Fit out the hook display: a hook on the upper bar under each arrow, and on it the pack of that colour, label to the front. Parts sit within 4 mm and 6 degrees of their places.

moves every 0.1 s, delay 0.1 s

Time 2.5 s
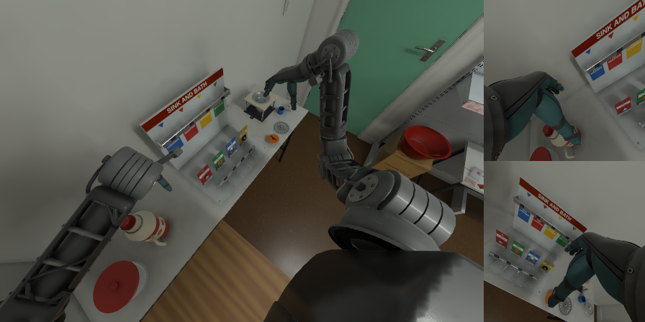C561 R534604369500600499421500561096t515488623i521606624m504606625r487607622e581629316 L435614299500600500578500438096t515512623i521394624m504394625r487393622e413585203

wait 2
Ri501500500r500489501
Ri502500500m501500500r500458494
Ri502500500m502500500r502437467
Rm502500500r503449447
Rr502478457
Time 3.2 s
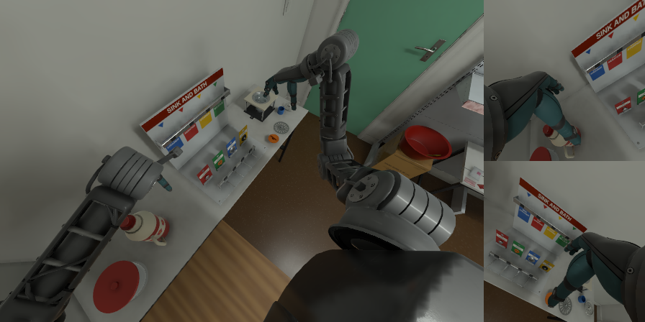C561 R534604369500600499421500561096t515488623i523605624m505606625r488550603e581629316 L435614299500600500578500438096t515512623i521394624m504394625r487393622e413585203

Rr501496479
Rr500499493
Rt500501500i499500500m498499500r500500495
Rt502509501i498497500m498487501
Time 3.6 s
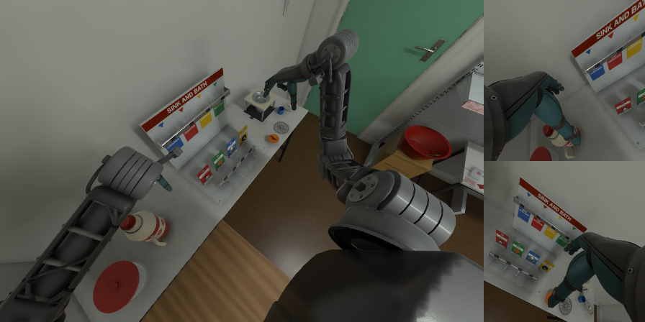C561 R534604369500600499421500561096t515488623i523606624m506606625r490539568e581629316 L435614299500600500578500438096t515512623i521394624m504394625r487393622e413585203

Rt503518503i499487503
Rt504528503i500487503m499487500
Rt503528501i501487502m499488500
Rt503523499i500487502m499489501
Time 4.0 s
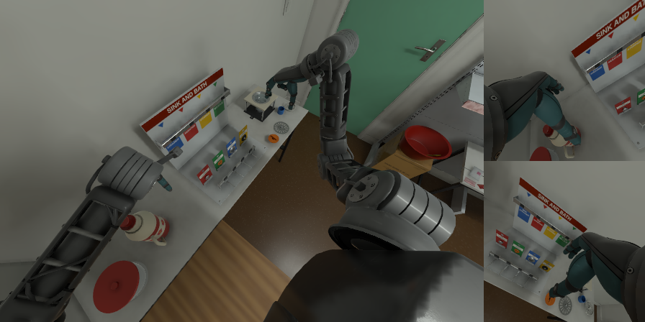C561 R534604369500600499421500561067t519510626i522593627m504592626r490540566e581629316 L435614299500600500578500438096t515512623i521394624m504394625r487393622e413585203

Ri499487501m500491501
Ri499487500m500491500
Ri499488499m500490499
Ri500490499m500490499
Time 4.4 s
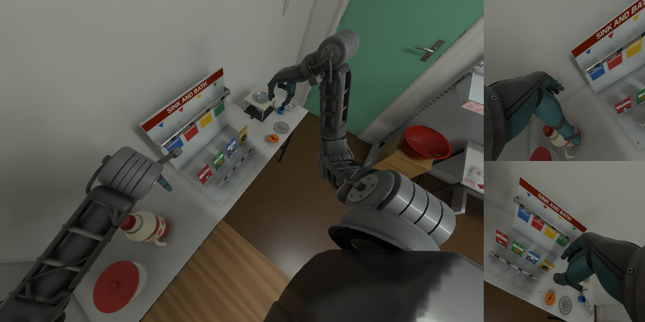C561 R534604369500600499421500561035t521528625i521577628m503579627r490540566e581629316 L435614299500600500578500438096t515512623i521394624m504394625r487393622e413585203

Ri500492499m501491500
Ri500494498m501491499
hold
Ri500497499
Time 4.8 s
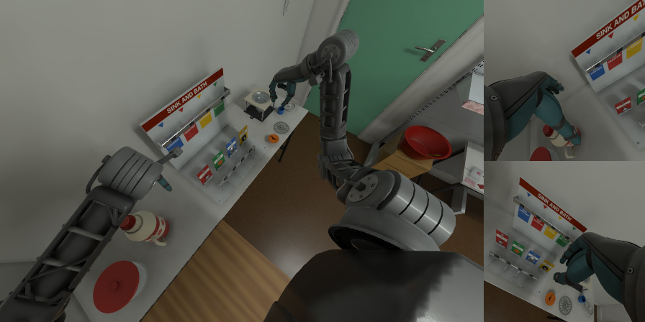C561 R534604369500600499421500561023t521528625i521566626m504567626r490540566e581629316 L435614299500600500578500438096t515512623i521394624m504394625r487393622e413585203

hold
R497501500501498501500i500499500
R493502499502495502500
R489503498503492503500e501502497
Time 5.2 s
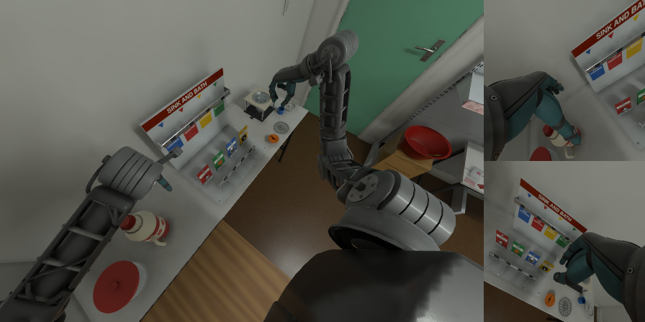C561 R532604369498600501419498559021t521528625i521564626m504565625r490540566e581630315 L435614299500600500578500438096t515512623i521394624m504394625r487393622e413585203

R485504498504489504500e503503495
R481504497505487506500e502504494
R476505495506484508500e501506492
R472505493507482510500e502507490
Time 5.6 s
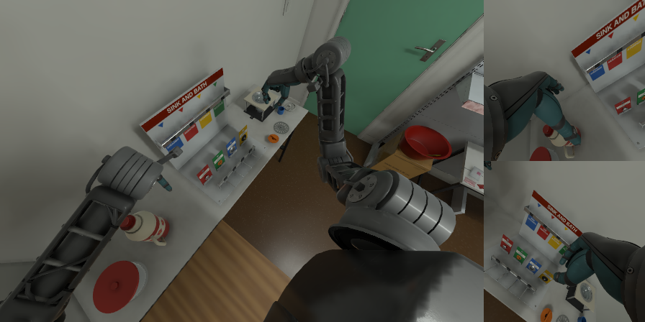C561 R523606368488599507409486539021t521528625i521564626m504565625r490540566e582632313 L435614299500600500578500438096t515512623i521394624m504394625r487393622e413585203

R469504492508481513500e502508488
R467502490509481516500e502509486
R465500487509481518500e502509484
R465497485510482521500e503509483
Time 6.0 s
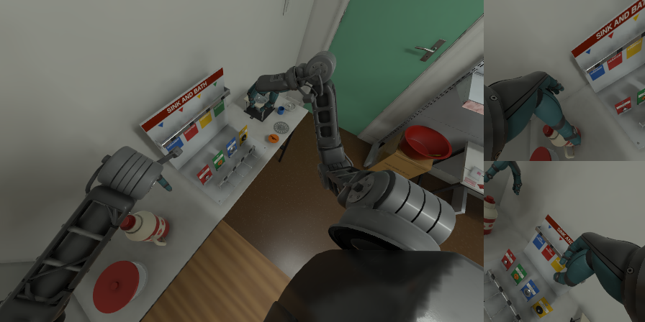C561 R510606364467594512407465515021t521528625i521564626m504565625r490540566e583635308 L435613299500600500578500438096t515512623i521394624m504394625r487393622e413585203

R466494485510483524500e504510481
R468491485510486526500e504510480
R471487486509490528500e504509479
R475483489509494530500e504509479
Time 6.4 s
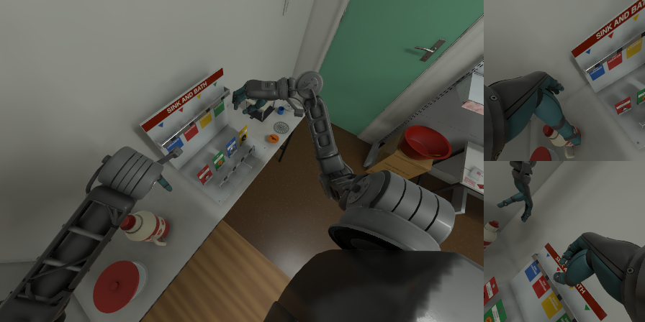C561 R494601358430570515429430489021t521528625i521564626m504565625r490540566e585639300 L435614299500600500578500438096t515512623i521394624m504394625r487393622e413585203

R480481492507498531500e504509479
R484480498506503530500e504508479
R488480503504508529500e504507480
R492482508501512528500e503506481
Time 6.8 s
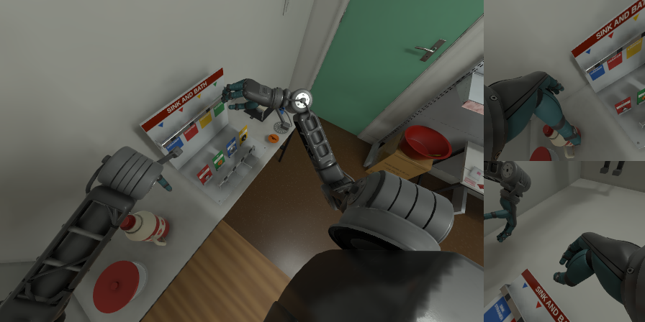C561 R487591358409534525462408487021t521528625i521564626m504565625r490540566e587641292 L435614299500600500578500438096t515512623i521394624m504394625r487393622e413585203

R495487513498516525500e502505482
R497494518495519520500e501504484
R498503521492521515500e500504486
R498513521489522510500e500504488
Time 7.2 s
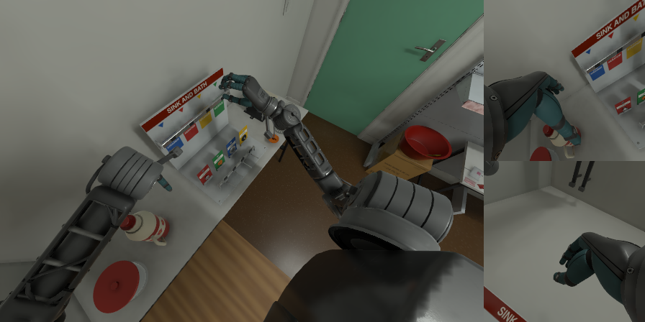C561 R486589365412514544484401499021t521528625i521564626m504565625r490540566e587643286 L435614299500600500578500438096t515512623i521394624m504394625r487393622e413585203

R496524520486521505500e499503489
R494535517484520499500
R493546513481518493500e500502490
R492554505480515488500e501502491
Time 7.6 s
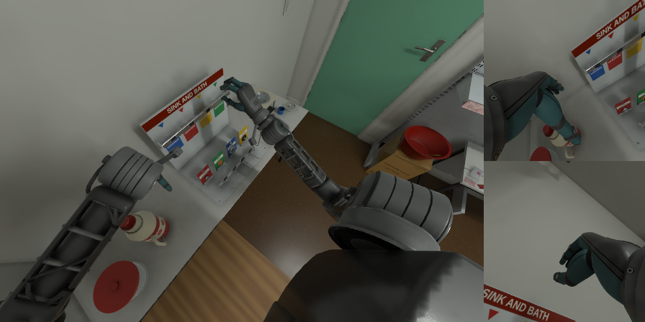C561 R485603373427527563487404525021t521528625i521564626m504565625r490540566e587644281 L435614299500600500578500438096t515512623i521394624m504394625r487393622e413585203

R491561497479511484500e502501493
R490564489479508481500e501501493
R490565480479504479500e501501493
R491563473480500478500e501501494
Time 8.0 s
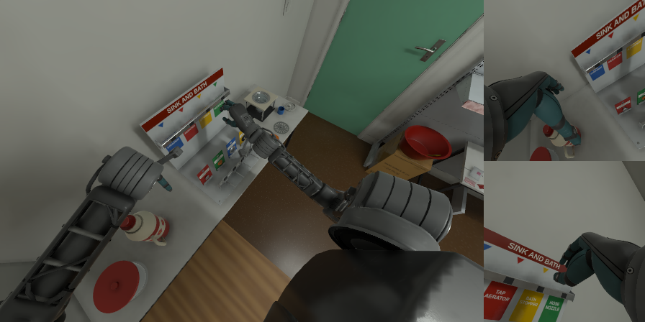C561 R481631368446561557469422554021t521528625i521564626m504565625r490540566e587645278 L435614299500600500578500438096t515512623i521394624m504394625r487393622e413585203

R493559467482496478500e502501494
R495554463483494479500e501500495
R496549461484492480500e501500496
R498542461486491481500e501500497
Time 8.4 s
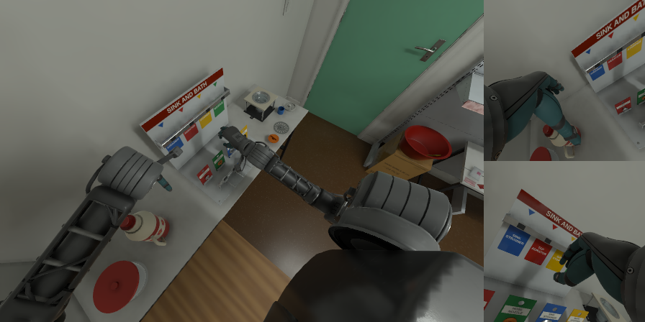C561 R480657350467588533442453567021t521528625i521564626m504565625r490540566e587645275 L435614299500600500578500438096t515512623i521394624m504394625r487393622e413585203

R499535463488490484500e500500497
R500529466489491487500e500500497
R501523470491491489500e500500498
R501517476493492491500e500500499
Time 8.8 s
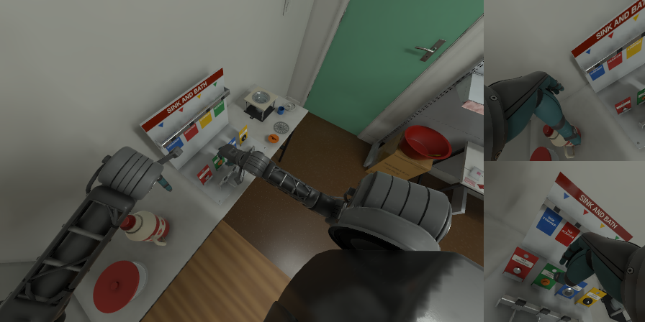C561 R480668335481597516426475563021t521528625i521564626m504565625r490540566e588646274 L435614299500600500578500438096t515512623i521394624m504394625r487393622e413585203

R501511482495494493500e500500499
R501507489497497496500
R500503495
hold
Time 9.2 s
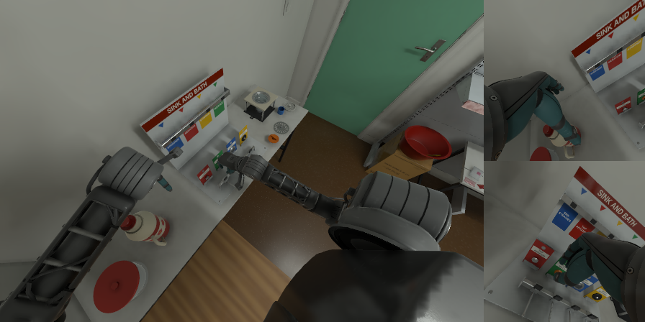C561 R481671331485598512423481561021t521528625i521564626m504565625r490540566e588646273 L435614299500600500578500438096t515512623i521394624m504394625r487393622e413585203

hold
R498505502t494503499i501499500m501499500 L494500492
R497512503499500500500t494505499i502498500m502499500 L488500485
R495522503t496511497i502495499m502496499r500500498 L484500480
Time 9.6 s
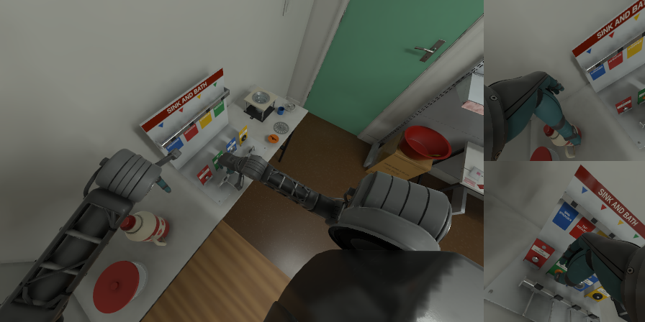C561 R480674332485598511423481561017t516532624i523563626m506564625r490540566e587646273 L432614295500600500578500438096t515512623i521394624m504394625r487393622e412586200

R495530504t499503499i501498499m501499499r500500499 L486500482
R497535503t500508497i500495498m500495498r500500498 L492500488
R499534501t500498501i500499500m500500501r500500501
R500527500t500504500i500497500m500498500r500500499 L500500500
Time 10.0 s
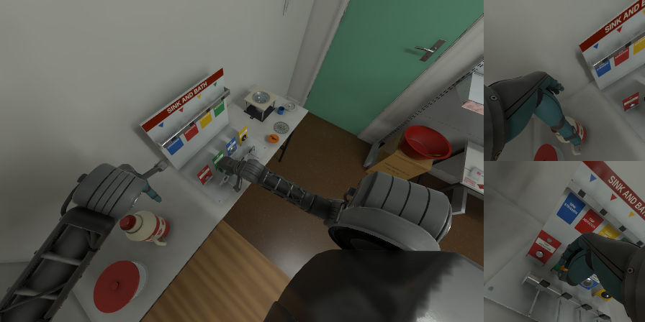C561 R479687333485598511423481561007t516538622i523559624m506560624r490540564e586646272 L429614291500600500578500438096t515512623i521394624m504394625r487393622e410586194

R500518500t501508498i499496499m500496499r500500497
R500509500t500495502i500503501m500501501r500500501
Rt499492502
hold
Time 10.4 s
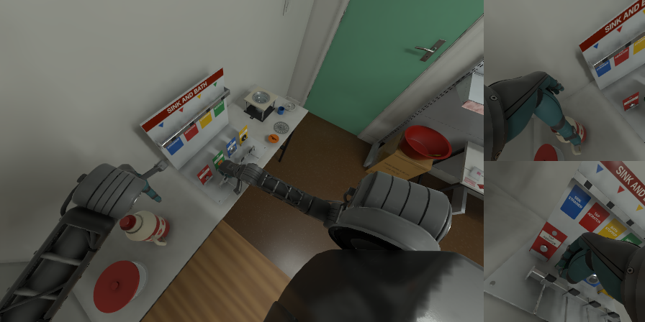C561 R479692333485598511423481561012t515534624i523561625m506561625r490540565e585646271 L429614291500600500578500438096t515512623i521394624m504394625r487393622e410586194

R500500500
hold
hold
R500505500
R499511499499500499500
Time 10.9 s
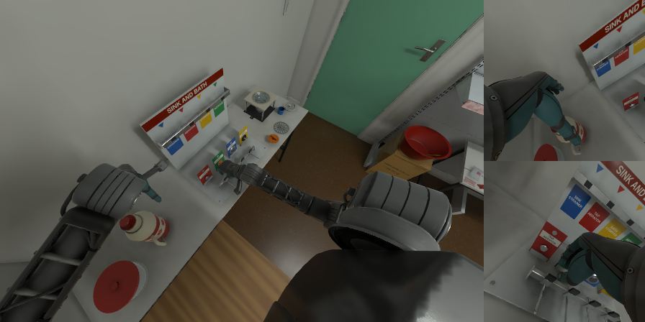C561 R479692333485598511423481561015t515532624i523562626m506562626r490540566e585646271 L429614291500600500578500438096t515512623i521394624m504394625r487393622e410586194

R499516498
R499518498499499499500
R500518499
R500516500
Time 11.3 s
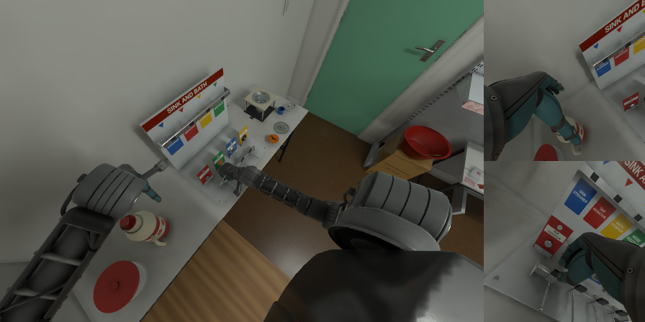C561 R479699332486599510422483560015t515532624i523562626m506562626r490540566e584647271 L429614291500600500578500438096t515512623i521394624m504394625r487393622e410586194

R500514499
R500511499
R500507500
hold
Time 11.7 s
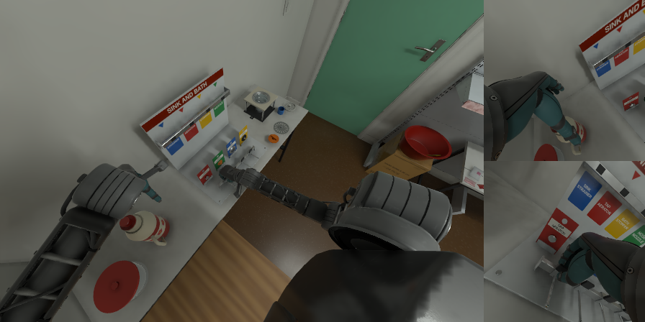C561 R479704332486599510422483560015t515532624i523562626m506562626r490540566e583647271 L429614291500600500578500438096t515512623i521394624m504394625r487393622e410586194

R500500500
hold
Rt500506500i500495500m500494500
hold
Ri500494500m500494500
Rt500505500i500499500m500499499
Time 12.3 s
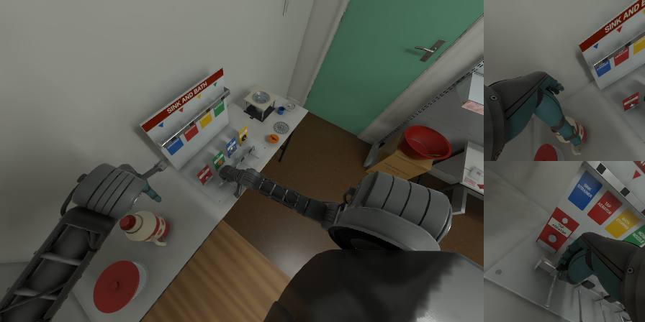C561 R479704332486599510422483560006t515537625i523558626m506558626r490540566e583647271 L429614291500600500578500438096t515512623i521394624m504394625r487393622e410586194

Rt500505500
Rt500505500
Rt500503499i500495499m500495499
Rt501507496i499491497m499492497r500501498
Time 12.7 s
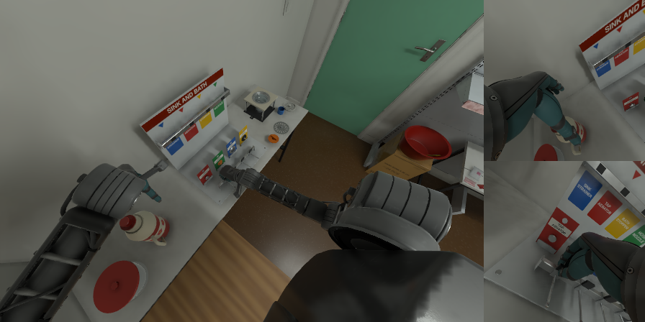C561 R479704332486599510422483560003t515540625i524558626m507558626r490540566e583647271 L429614291500600500578500438096t515512623i521394624m504394625r487393622e410586194

Rt501512494i498489496m499490496r500500497
R500497499t502513495r500500497
R500492499i498492497r500500497
R500483500r500500497
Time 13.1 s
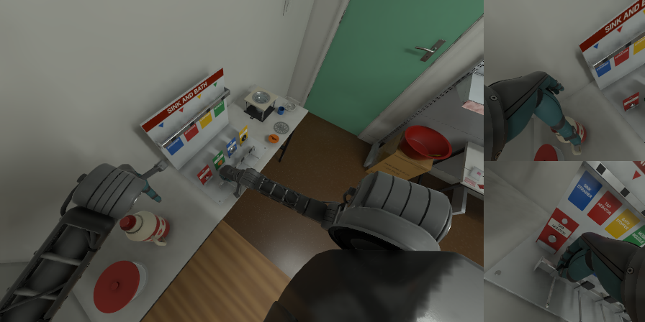C561 R480701331486599510422483560001t515540624i523556625m506556625r490540562e585647270 L430613290500600500578500438096t515512623i521394624m504394625r487393622e411586194

R500476501m500493497
R498471501r500501497
R495469502
R490462503
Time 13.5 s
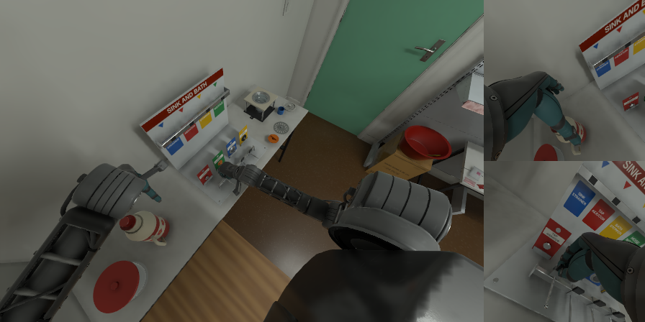C561 R478692332486599510422483560001t515540624i523556625m507556625r490541559e584647272 L429614291500600500578500438096t515512623i521394624m504394625r487393622e410586194

R486455505r500501498
R481451507
R478451507
R474451508500501500500t501514495r500501499
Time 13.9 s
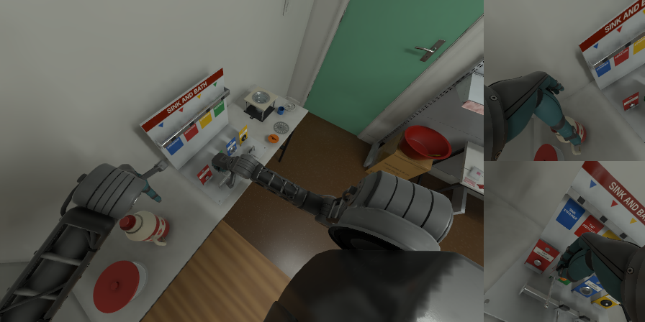C561 R469670335486599510422483560001t515540624i523556625m507556625r490542557e577648278 L429614291500600500578500438096t515512623i521394624m504394625r487393622e410586194

R472452508
R471453509
R471454510
R470455510
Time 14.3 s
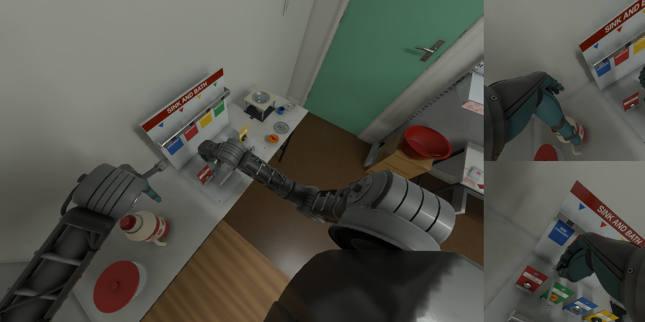C561 R459653339486599510422483561001t515540624i523556625m507556625r490543556e560647287 L429614291500600500578500438096t515512623i521394624m504394625r487393622e410586194

R468457511e463485537
R466462514e464481538
R465469519
R461478519
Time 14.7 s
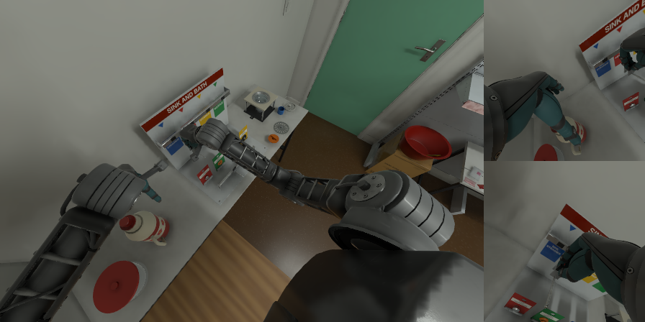C561 R443636345487599510422483561001t515540624i523556625m507556625r490543556e544640301 L429614291500600500578500438096t515512623i521394624m504394625r487393622e410586195

R458485521e465477522
R459492525e472474525
R463497526e475476520
R471501519
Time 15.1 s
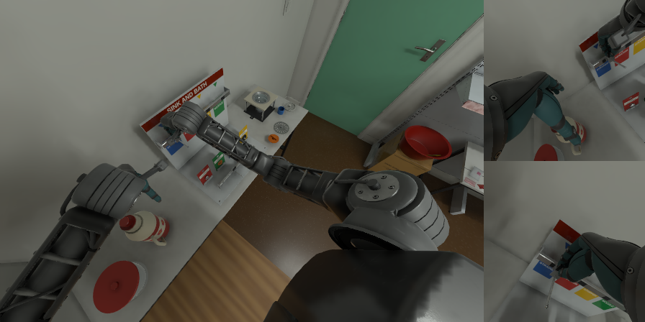C561 R429633354487599510422484561001t515540624i523556625m507556625r490543556e531630309 L429614291500600500578500438096t515512623i521394624m504394625r487393622e410586194

R479502512
R490502506
R497501503
hold
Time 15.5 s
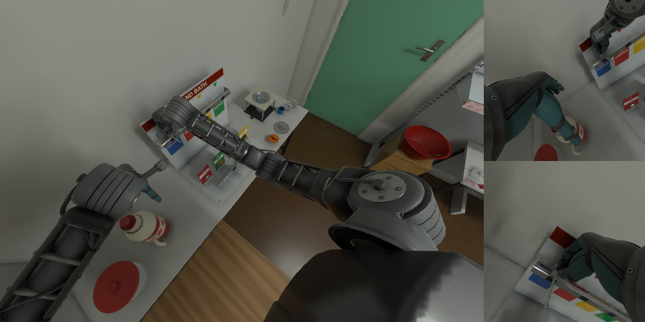C561 R423634357487599510422483561001t515540624i523556625m507556625r490543556e526627310 L429614291500600500578500438096t515512623i521394624m504394625r487393622e410586195

hold
hold
hold
R501502500
R502504500500499500500
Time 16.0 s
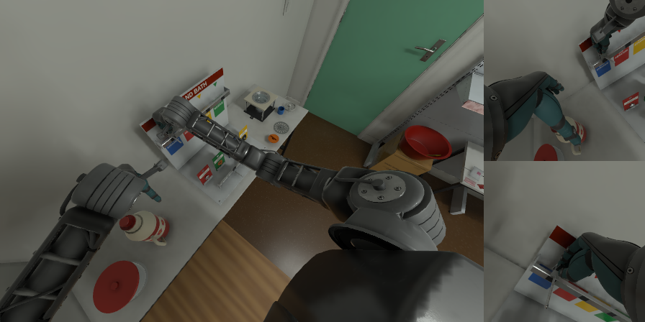C561 R423634358487599510422483561001t515540624i523556625m507556625r490543556e527627310 L429614291500600500578500438096t515512623i521394624m504394625r487393622e410586194

R502506501
R501506501
R500506500
R500506499
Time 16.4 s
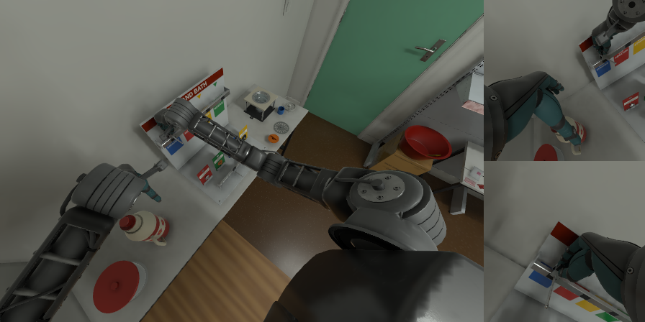C561 R424637358487599510422483560001t515540624i523556625m507556625r490543556e528628310 L429614291500600500578500438096t515512623i521394624m504394625r487393622e410586194

R500506499
R500506500
R500506500
R500506500
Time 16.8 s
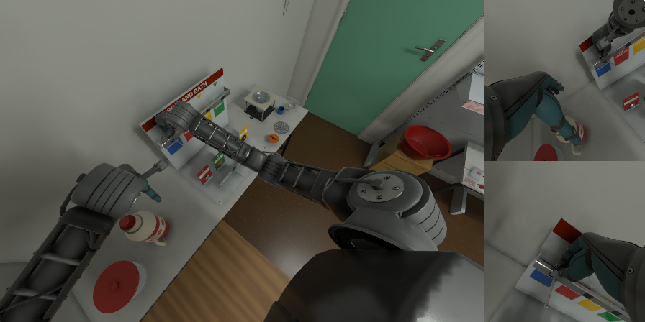C561 R424639358486599510422483560001t515540624i523556625m507556625r490543556e529629310 L429614291500600500578500438096t515512623i521394624m504394625r487393622e410586194

R500506500
R501507500
R501507500
R501507499
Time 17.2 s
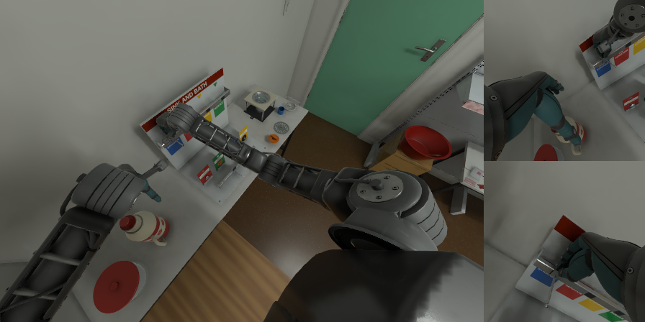C561 R425641357486599510422483560001t515540624i523556625m507556626r490543556e530629308 L430613290500600500578500438096t515512623i521394624m504394625r487393622e411586194

hold
R501504499
hold
hold
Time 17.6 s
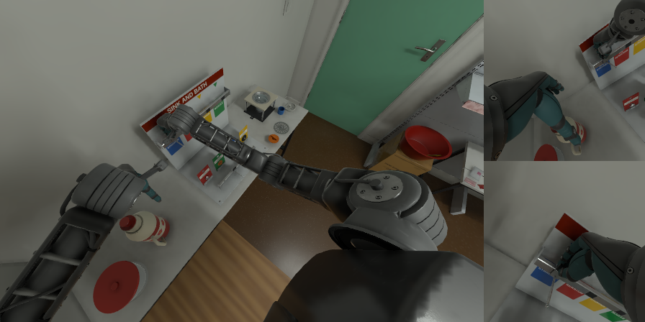C561 R425641357486598510422483560001t515540624i523556626m507556626r490543556e531629308 L430613290500600500578500438096t515512623i521394624m504394625r487393622e411586194

R502501499502500502500t501509497i499495499m499495498
R502500499503500503500t500502500i500499500m500499500
R503500498503500504500t500498500i500501500m500501500
R502498499502500503500t500496500i500503499m500503499
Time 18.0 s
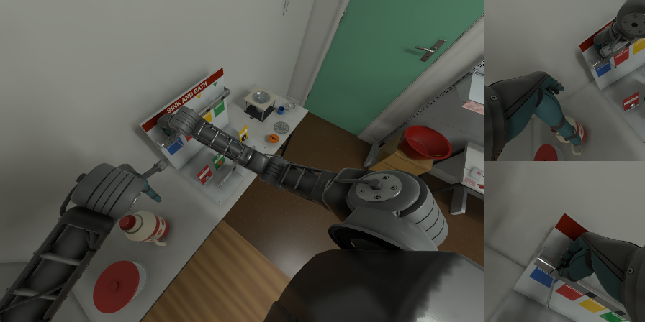C561 R424642358483598514423478559003t515540624i524558626m507558627r490543556e531631308 L429614291500600500578500438096t515512623i521394624m504394625r487393622e410586194

R502492499501500502500t500493500i500506500m500505499r500500501
R501484499t500493500i500504499m500504499r500498505
R504478499i500503499r500497507
R511479497i500499500m499500500r500498507
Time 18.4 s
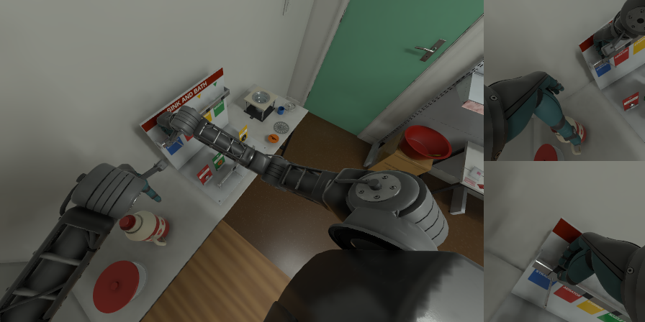C561 R425636357481597514423476559015t515533624i524563625m507563625r490541561e532631309 L429614291500600500578500438096t515512623i521394624m504394625r487393622e410586195

R525487492499500499500i500499500m500499500
R539497488498500497500r500500503
R550504486498500497500i500499500
R553508485498500497500
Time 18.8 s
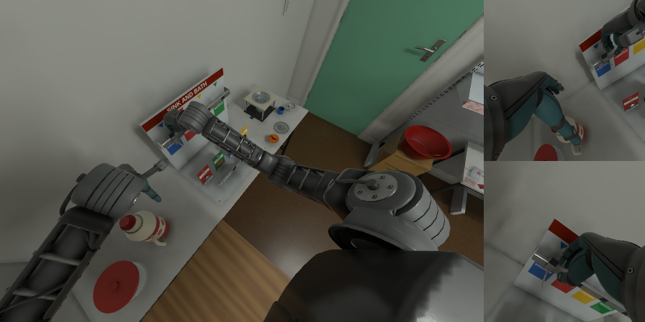C561 R439633353483598513423479560015t515532624i524562625m507562625r490540566e542635308 L429614291500600500578500438096t515512623i521394624m504394625r487393622e410586194

R554516486498500497500
R551524489498500497500
R547533493
R542540496499500499500
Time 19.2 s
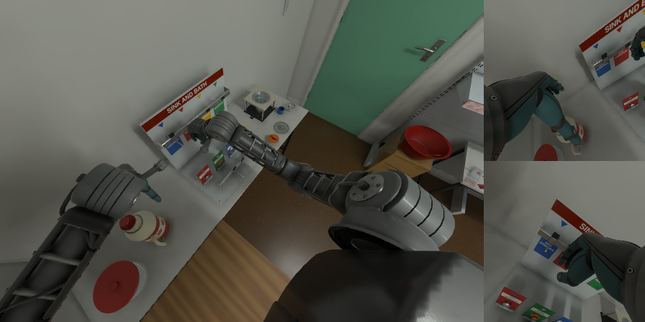C561 R460642348486598511422482560015t515532624i524562626m507562625r490540566e562641303 L429614291500600500578500438096t515512623i521394624m504394625r487393622e410586194

R538545498
R536546499
R536546499
R536546499
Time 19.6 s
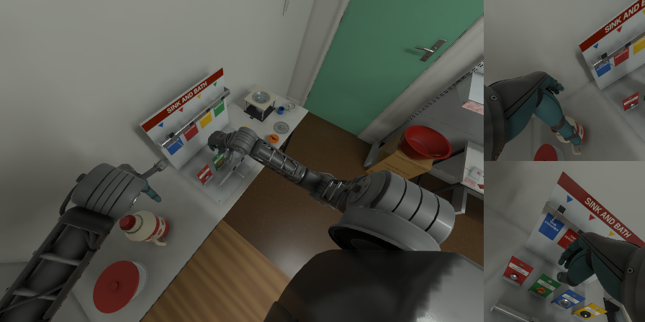C561 R477663347486599510422483560015t515532624i524562626m507562625r490540566e581643294 L429614291500600500578500438096t515512623i521394624m504394625r487393622e410586194

R534546499
R530546499
R523546499
R515546500
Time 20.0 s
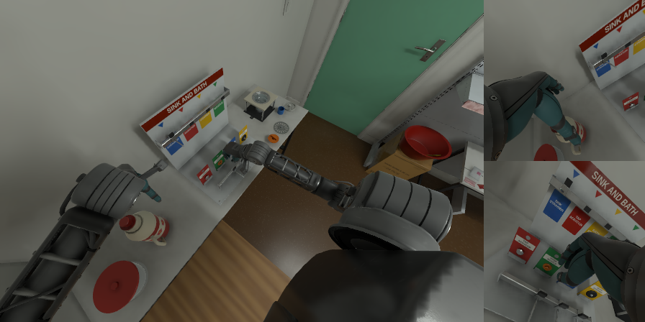C561 R489682347486599510422483560015t515532624i524562626m507562625r490540566e593641285 L429614291500600500578500438096t515512623i521394624m504394625r487393622e410586194

R507545500
R502543499
R501535499
R500526499
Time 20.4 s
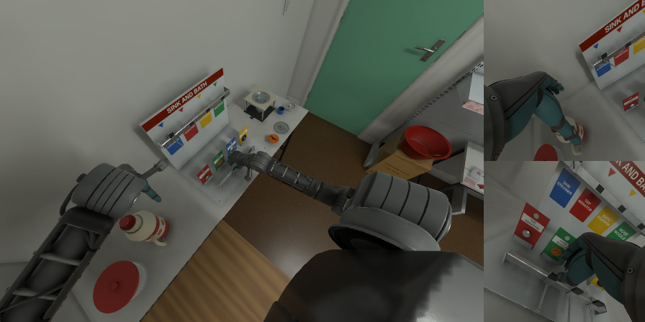C561 R490698347486599510422483561015t515532624i524562626m507562625r490540566e593642282 L429614291500600500578500438096t515512623i521394624m504394625r487393622e410586194

R500519500
R500516500
R500510500
hold
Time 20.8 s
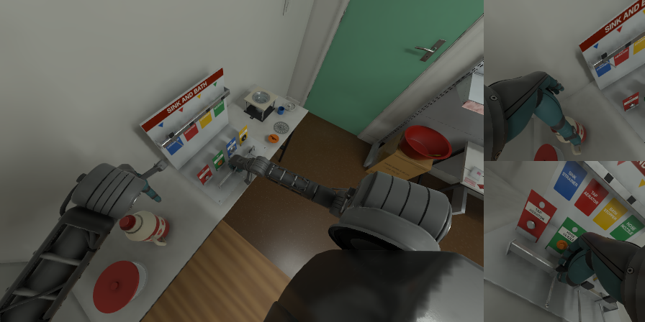C561 R490704346486599510422483561015t515532624i524562626m507562625r490540566e592643281 L429614291500600500578500438096t515512623i521394624m504394625r487393622e410586195

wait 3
Rt500504500i500494500m500495500
hold
Ri500494500m500495500
Rt500504500i500499499m500494499
